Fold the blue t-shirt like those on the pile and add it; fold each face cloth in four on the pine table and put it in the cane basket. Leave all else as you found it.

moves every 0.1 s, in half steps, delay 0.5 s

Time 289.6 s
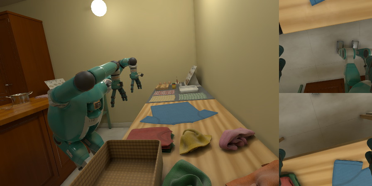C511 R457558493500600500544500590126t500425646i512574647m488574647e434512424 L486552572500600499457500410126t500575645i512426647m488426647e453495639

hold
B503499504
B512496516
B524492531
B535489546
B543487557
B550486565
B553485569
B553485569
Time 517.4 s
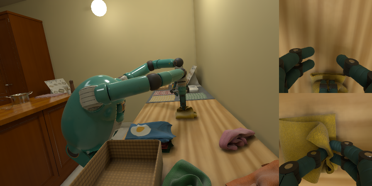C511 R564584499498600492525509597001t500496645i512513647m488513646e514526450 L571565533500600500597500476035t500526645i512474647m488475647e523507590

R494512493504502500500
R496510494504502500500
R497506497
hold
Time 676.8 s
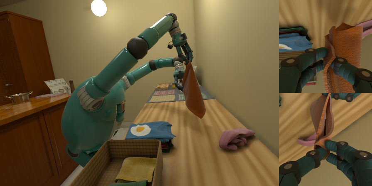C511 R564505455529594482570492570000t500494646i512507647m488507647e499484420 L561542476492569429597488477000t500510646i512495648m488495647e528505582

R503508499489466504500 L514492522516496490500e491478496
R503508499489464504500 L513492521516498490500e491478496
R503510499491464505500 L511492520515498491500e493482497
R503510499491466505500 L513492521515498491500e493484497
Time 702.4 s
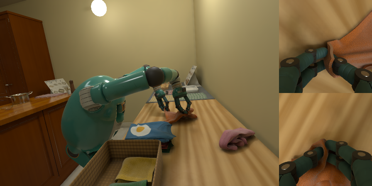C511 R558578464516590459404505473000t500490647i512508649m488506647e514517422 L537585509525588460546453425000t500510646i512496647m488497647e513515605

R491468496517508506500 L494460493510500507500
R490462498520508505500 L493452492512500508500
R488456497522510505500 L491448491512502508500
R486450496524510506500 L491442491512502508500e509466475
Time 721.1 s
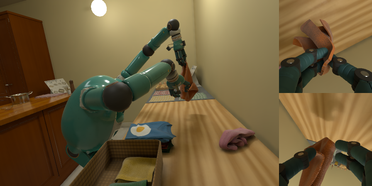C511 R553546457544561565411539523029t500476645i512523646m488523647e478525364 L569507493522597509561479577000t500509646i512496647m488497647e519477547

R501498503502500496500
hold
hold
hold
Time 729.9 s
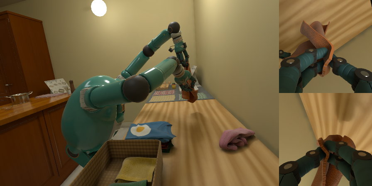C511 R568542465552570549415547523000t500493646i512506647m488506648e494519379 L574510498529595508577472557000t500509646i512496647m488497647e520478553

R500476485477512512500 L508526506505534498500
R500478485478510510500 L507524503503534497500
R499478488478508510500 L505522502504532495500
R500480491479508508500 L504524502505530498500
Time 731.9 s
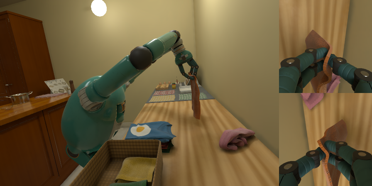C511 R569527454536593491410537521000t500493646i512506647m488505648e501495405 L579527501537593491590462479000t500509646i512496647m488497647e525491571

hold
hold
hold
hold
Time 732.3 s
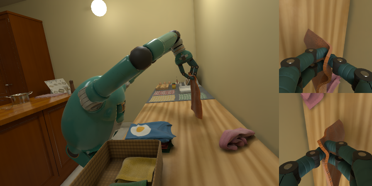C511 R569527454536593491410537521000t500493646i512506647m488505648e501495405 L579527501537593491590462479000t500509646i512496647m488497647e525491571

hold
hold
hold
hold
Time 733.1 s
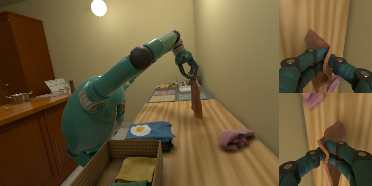C511 R569527454536593491410537521000t500493646i512506647m488505648e501495405 L579527501537593491590462479000t500509646i512496647m488497647e525491571

hold
hold
hold
hold
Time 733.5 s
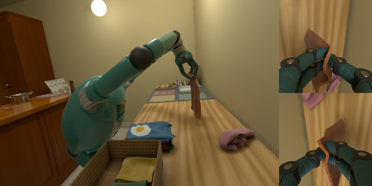C511 R569527454536593491410537521000t500493646i512506647m488505648e501495405 L579527501537593491590462479000t500509646i512496647m488497647e525491571

hold
hold
hold
hold
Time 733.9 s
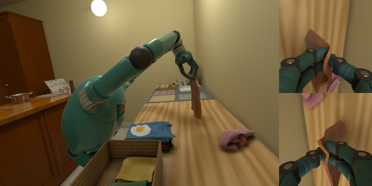C511 R569527454536593491410537521000t500493646i512506647m488505648e501495405 L579527501537593491590462479000t500509646i512496647m488497647e525491571

hold
hold
hold
R505512498501500498500 L506512501493502501500
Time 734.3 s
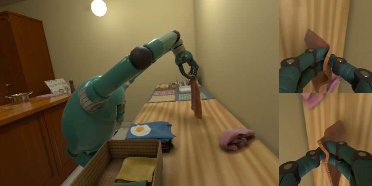C511 R569527454536593491410537521000t500493646i512506647m488505648e501495405 L579527501537593491590462479000t500509646i512496647m488497647e525491571

R509526495500500496500 L513524501486506502500
R510534493e499510487 L514532504480508500500
R507538494500500496500 L509536504476510500500
R503542497499500493500 L505542504475512502500
R499548497 L500546504475510502500
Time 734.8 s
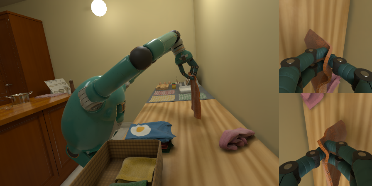C511 R569528454536593491410537521000t500493646i512506647m488505648e501496405 L580527501537593491590462479000t500509646i512496647m488497647e525492572

R487550501 L486550507484506502500
R472552505 L470552508495502502500e486510531
R458554510501502503500 L457554509500500504500e486506527
R451554511502502505500 L449552510
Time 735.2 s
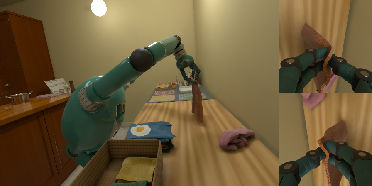C511 R571536453539591491411541521000t500493646i512506647m488505648e501499401 L582535501535590474589460479000t500509646i512496647m488497647e525499581

R450552513501500507500 L448552514502500505500
R448550514501500507500 L448550514501502507500
R446548513501500507500e498508490 L446548513501502507500
R446546513501500507500 L445544515501500507500
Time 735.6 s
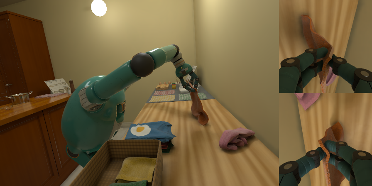C511 R566547453541591491412542521000t500493646i512506647m488505648e501503397 L578546502532588464589459480000t500509646i512496647m488497647e522503589

R448542514501500507500 L446542513501500507500
R448540514501500507500 L448540514503500508500
R450536513501500507500 L450534513503500508500
R453532512502500505500 L451530511502500505500
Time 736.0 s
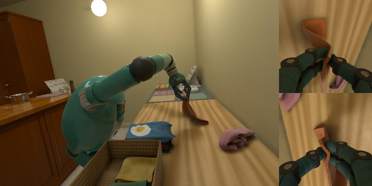C511 R555558456536593492410537522000t500493646i512506647m488505648e501507394 L566558505529589465590463479000t500509646i512496647m488497647e519506595

R458528512502500505500 L456528511502500505500
R461524509501500507500 L460526511502500505500
R465522509e501498503 L465522509500500504500
R471518507500500504500e501498503 L471516507500500504500
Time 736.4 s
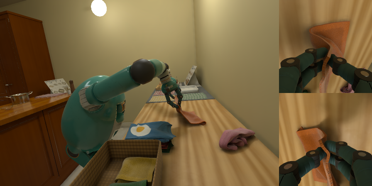C511 R543568459532594492408533522000t500493646i512506647m488505648e501509393 L554567508524591466592468478000t500509646i512496647m488497647e516508599

R483508503 L483508503
hold
hold
hold
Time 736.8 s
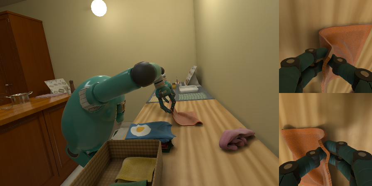C511 R533574461528596494407529523000t500493646i512506647m488506648e502511393 L545573510521592467593471478000t500509646i512496647m488497647e514510602

R499500502 L497500501
R492502503501500503500 L492502503500500504500
R483502503503498508500 L485502504501500507500
R476504505503498512500 L477504507504502511500
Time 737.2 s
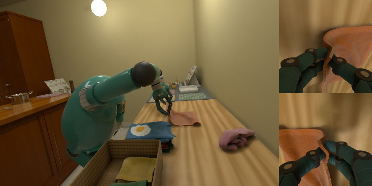C511 R530575462527596494407527523000t500493646i512506647m488506648e502511393 L542575511519593467594473478000t500509646i512496647m488497647e514510602

R471504507503500512500 L473504507503502512500e496492500
R467504509502500514500 L467504509502500514500
R465502509504500515500 L465502509504500515500
R466502507504500515500 L467502509504500515500
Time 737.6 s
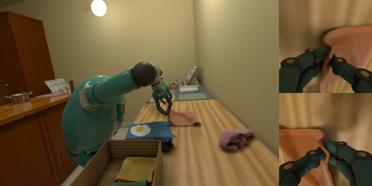C511 R529576462525597494406526523000t500493646i512506647m488506648e502511393 L540575511517593468594475478000t500509646i512496647m488497647e514510602

R469502506503500512500 L471502507503500512500
R475502506502500510500 L473502506502500510500
R480502506503500508500 L480500506503500508500
R488500503502500505500 L488500503502500505500
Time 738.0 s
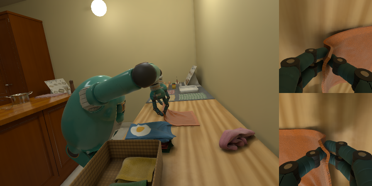C511 R522576464515599497404516523000t500493646i512506647m488506648e502512393 L533576513508595470596485477000t500509646i512496647m488497647e513509603

hold
hold
hold
hold
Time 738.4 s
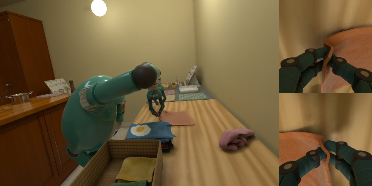C511 R515577465507600499403507523000t500493646i512506647m488506648e502513392 L527576514500596472597493477000t500509646i512496647m488497647e512509603

R511496496 L508494497
R524490491500498500500 L514488493
R531486490499496502500 L519486493502498501500
R534486489 L523488493502496501500
R538488489500498500500e496492498 L528490491
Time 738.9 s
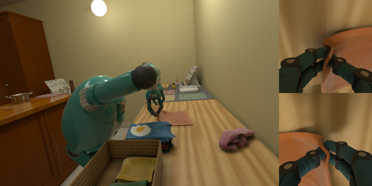C511 R515577466505600500403505523000t500494646i512506647m488506648e502513392 L526576515498596472597495477000t500509646i512496647m488497647e512509603

R542490488500496500500 L533492491501498503500
R547494488499496502500 L537496490503496503500
R551500488500496504500 L542500490505496504500
R555504490501496507500 L545502492505494504500
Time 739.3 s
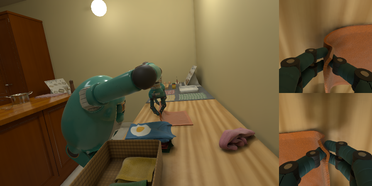C511 R521574464504600499402504521000t500494646i512506647m488506648e502513391 L530574513498596473598496478000t500509646i512496647m488497647e514508601

R556506492501494507500 L549506493506494505500e522494470
R553512493501496507500 L549512493506496507500
R552518492501498507500 L545518492506498507500
R552522492501498507500 L543524493507498508500
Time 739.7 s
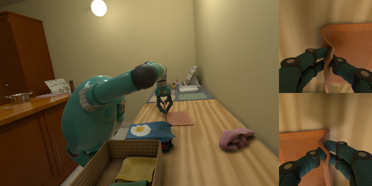C511 R531573461502600499402502519000t500494646i512506647m488506648e502514392 L538572511496597475598499480000t500509646i512496647m488497647e518508597

R549526493501498507500e515516524 L540528494507498508500
R542528495501498507500e514512524 L537528495506498507500
R537528495502498505500 L533528495505498504500
R535528496502500505500 L530528496503500503500
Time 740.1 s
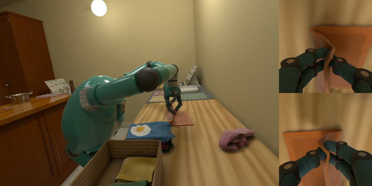C511 R543575459496600500401496516000t500494646i512506647m488506648e506518396 L548575510492597479599504484000t500509646i512496647m488497647e524508590

R530526496 L526526496503500503500
R526522496501500503500 L521524496503500503500
R519518497501500503500 L517520497504500502500
R510512498 L508512497
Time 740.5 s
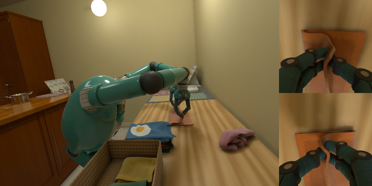C511 R552582458490599501402490514000t500494646i512506647m488506648e509522402 L557581509487598484598511485000t500509646i512496647m488497647e529511583

hold
R500500500 L500500500
hold
hold
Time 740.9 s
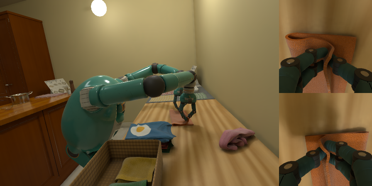C511 R558587457487599502402486514000t500494646i512506647m488506648e511526406 L561586508484598486598514485000t500509646i512496647m488497647e532514579

hold
hold
R502500501t500516491i500489494m500487493 Lt500484492i500511494m500511494
R504500500t500503496i500500497m500499497 L503500499t500496496i500499498m500499498
R504500500t500486499i500514499m500514499 L507500499t500512499i500484500m500484500
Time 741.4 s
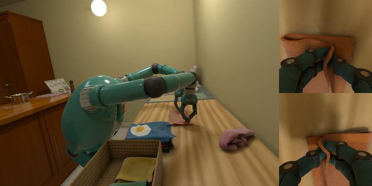C511 R558587457487599502402487514000t500494646i512506647m488506648e511526406 L562587508485598486598513486000t500509646i512496647m488497647e533514578

R507500499t500479500i500519500m500520499 L507500499t500518500i500479500m500478500
R509498500t500479501i500519501m500521500 L507498499t500519500i500479500m500477500
R509498500t500489500i500511500m500512500 L509498500t500511500i500488500m500487500
R509498500i500504500m500504500 L510498498t500504500i500496500m500495500
R510498498 L510500498
R510498498 L512498499
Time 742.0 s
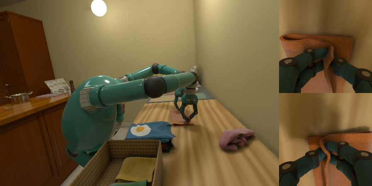C511 R559587457487599502402487514007t500488645i512512646m488511646e511526407 L563587508485598486598513486007t500513645i512489646m488490646e533515578

R510498498 L512498499t500499500m500501500
R512498499 L510498498
R512498499 L510498498
hold
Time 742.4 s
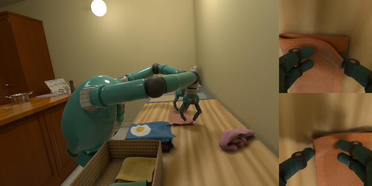C511 R561587457487599502402487514037t500473645i512526646m488527646e512527408 L565586507485598486598513485037t500528645i512474646m488473647e533515577

hold
hold
R503482499t500498500i500502500m500502500 L502484501
R504466500 L504468500
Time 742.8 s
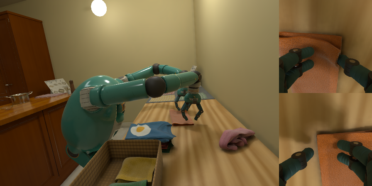C511 R564586456487599502402487514036t500473645i512526646m488526646e513527410 L567586507485598486598513486036t500527645i512474647m488474647e534515575

R504460502 L505460498
R502464501500502500500 L504464500
R501476498498508499500 L504472502503502499500
R499486497498516499500e497484497 L503478503503504497500
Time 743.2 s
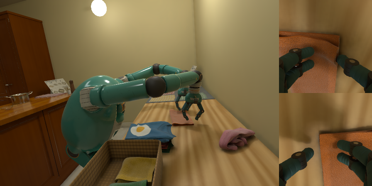C511 R564585456487599502402487514037t500472645i512526646m488526646e513526410 L568585507484598486598514486036t500527645i512474647m488474647e534515575

R496490500497524497500 L505482504504504495500
R492492499497528497500 L504484511504504495500
R489494500497530497500 L503486512505504494500
R487494499498532495500 L504486515505504494500e490482507
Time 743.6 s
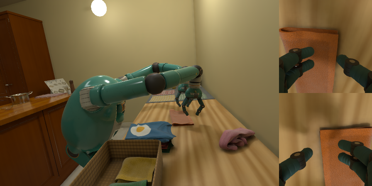C511 R565578456487599502402487516040t500471645i512528646m488528646e512523411 L568578507485598486598513486036t500527645i512474647m488474647e533512575

R483494499498532495500 L507486519505504494500
R479496497498534495500 L508488521505504494500
R478496499495534496500 L507490523506504492500
R479496497495536496500e490486482 L506490525506504492500
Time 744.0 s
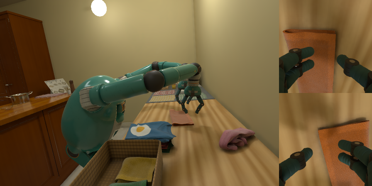C511 R564576456490599502406490534040t500471645i512528646m488528646e511520408 L569574509488599490598511483036t500527645i512474647m488474647e533510575

R478496499498536495500e490484482 L506490525506504492500
R478498499498536495500e488486482 L507492523505504494500
R483500499499536497500e490490484 L508492521504504495500
R485502500501536498500 L506494520504502495500
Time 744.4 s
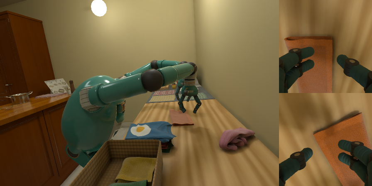C511 R560575456495600502418495556040t500471645i512528646m488528646e509518403 L571571513493600494598506480036t500527645i512474647m488474647e531507577

R487502501502538501500 L506492520
R487502501504536502500 L506492520
R487502501504534502500 L505492518
R487504499504534502500 L503494517
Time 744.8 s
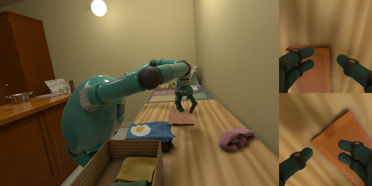C511 R555574455499600500436499577040t500471645i512528646m488528646e506515399 L572569518498600498597502477036t500527645i512474647m488474647e529506580

R489506500504534500500 L505494518
R489506500504532500500 L506494516
R489506500505530502500e493494490 L504494515
R491506500505530502500 L502496514
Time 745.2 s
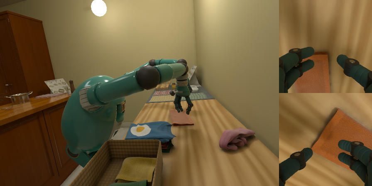C511 R552575456500600503460498591040t500471645i512528646m488528646e505515396 L574567523500600500597500477036t500527645i512474647m488474647e528506582

R491506500504528502500 L502496514
R493508501502524501500 L503498512
R493508501502522501500 L503498512
R494506499504522500500 L502498510
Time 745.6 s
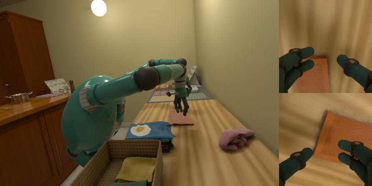C511 R550576456500600506484494599040t500471645i512528646m488528646e503515393 L575566527500600500597500477036t500527645i512474647m488474647e527506584

R494506499504520500500 L503498508
R496506500502516501500 L501498507
hold
R499500502500502500500
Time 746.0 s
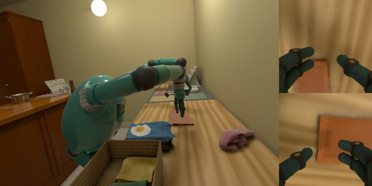C511 R548577456501600508506492599040t500471645i512528646m488528646e502515392 L575565530500600500597500477036t500527645i512474647m488474647e526506586

L500500500
R500500500
R500502500
R500514500
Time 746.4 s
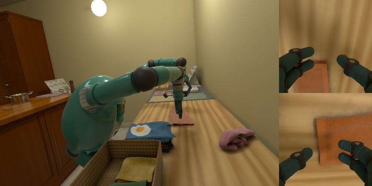C511 R547578456502599510518490598040t500471645i512528646m488528646e502515390 L576565531500600500597500477036t500527645i512474647m488474647e525506586

R497526501
R497536503500498500500
R497540503
R498538504500498500500e504512502
R498530504
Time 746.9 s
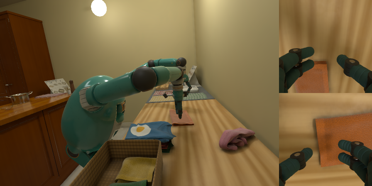C511 R547579456502599510518490598040t500471645i512528646m488528646e502516390 L576565531500600500597500477036t500527645i512474647m488474647e525506586

R499518502
hold
R500500500
hold
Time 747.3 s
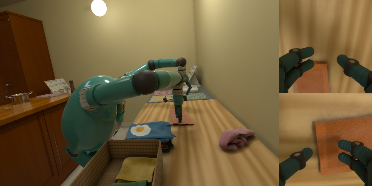C511 R546587457502599510517490598040t500471645i512528646m488528646e503519390 L576565531500600500597500477036t500527645i512474647m488474647e525506586

hold
R500502500
R500504500
R500506500
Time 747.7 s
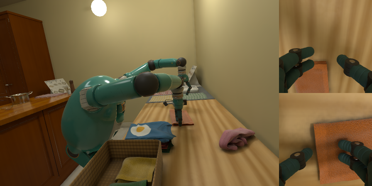C511 R546590457502599510516490598040t500471645i512528646m488528646e503520391 L576565531500600500597500477036t500527645i512474647m488474647e525506587

R500506500
R500506500
R500506500
R499506502
R499506502
hold
